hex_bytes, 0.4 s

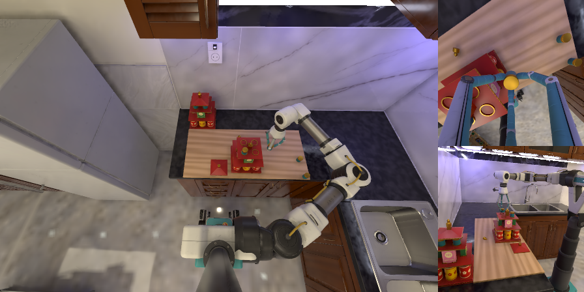R 318 925 478, 3 100 -2, 50 -3 -87, 28, tips 0 -20 199, 18 10 199, -18 11 199. Base. Camera 1132, -1 89 46, 100 1 0

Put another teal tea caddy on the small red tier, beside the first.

4F25984B073B81E81BEBE800800800800800800800800800800800800
